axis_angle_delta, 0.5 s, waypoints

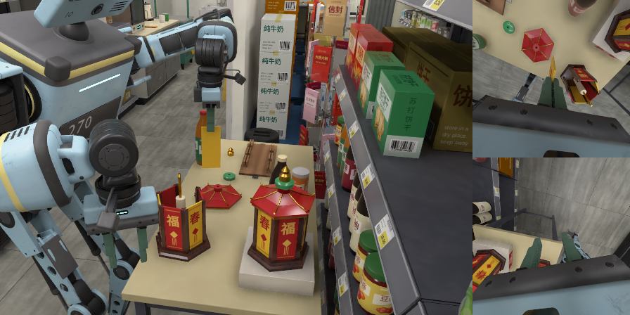R 468 -393 242, 0 0 -100, -80 -60 0, 39. L 413 118 284, 0 0 -100, 41 -91 0, 2. Base. Camera 810 -840 701, -28 85 -44, 95 32 2

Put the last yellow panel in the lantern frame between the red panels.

right position: 0.0 0.0 0.0
left position: -2.1 -12.0 0.6; rotation: 0.00 0.00 -1.00 19.3; gripper: 0.0
base: 0.0 0.0 0.0
